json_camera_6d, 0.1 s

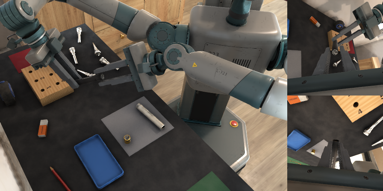R -219 -45 865, 46 66 60, 22 -74 64, 19. L -129 -57 820, -86 16 49, -33 -90 -27, 29. Camera 738, 2 -66 -75
{"right": {"position": [-0.219, -0.045, 0.865], "rotation": [-0.861, 0.164, 0.482, 0.218, -0.737, 0.640], "gripper": 0.019}, "left": {"position": [-0.129, -0.057, 0.820], "rotation": [-0.395, 0.394, -0.830, -0.326, -0.905, -0.275], "gripper": 0.029}}

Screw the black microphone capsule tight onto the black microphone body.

{"right": {"position": [-0.219, -0.046, 0.865], "rotation": [-0.860, 0.165, 0.483, 0.218, -0.736, 0.641], "gripper": 0.000}, "left": {"position": [-0.129, -0.057, 0.820], "rotation": [-0.393, 0.406, -0.825, -0.325, -0.901, -0.289], "gripper": 0.023}}
